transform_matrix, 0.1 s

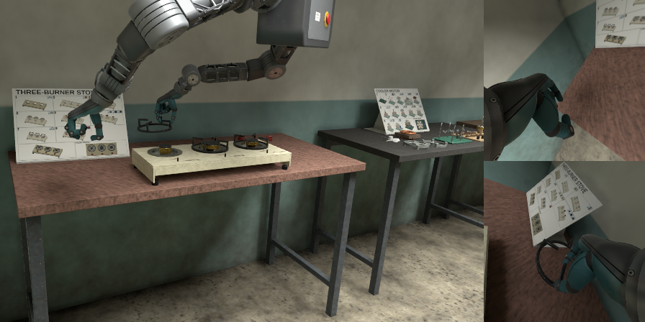R 581 -151 154, 0 0 -100, 98 20 0, 24, tips 15 20 124, 16 73 126, 6 43 65, -10 41 57. L 487 399 177, 0 -1 -100, -92 -39 0, 18, tips 17 -24 106, 17 -71 107, 6 -43 74, -10 -40 66. Base. Camera -439 1311 490, 39 -88 -27, -90 -42 6
right matrix: -0.198 0.980 -0.001 0.581 0.980 0.198 -0.002 -0.151 -0.001 -0.001 -1.000 0.154; gripper: 0.024; thumb: 0.015 0.020 0.124; index: 0.016 0.073 0.126; middle: 0.006 0.043 0.065; ring: -0.010 0.041 0.057
left matrix: 0.386 -0.923 0.005 0.487 -0.923 -0.386 -0.010 0.399 0.011 -0.001 -1.000 0.177; gripper: 0.018; thumb: 0.017 -0.024 0.106; index: 0.017 -0.071 0.107; middle: 0.006 -0.043 0.074; ring: -0.010 -0.040 0.066
base: 0.000 0.000 0.000

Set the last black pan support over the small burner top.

right matrix: -0.189 0.982 -0.001 0.545 0.982 0.189 -0.002 -0.114 -0.001 -0.001 -1.000 0.168; gripper: 0.009; thumb: 0.017 0.048 0.116; index: 0.019 0.043 0.116; middle: 0.006 0.044 0.063; ring: -0.010 0.042 0.056
left matrix: 0.386 -0.923 0.005 0.487 -0.923 -0.386 -0.008 0.399 0.010 -0.001 -1.000 0.177; gripper: 0.019
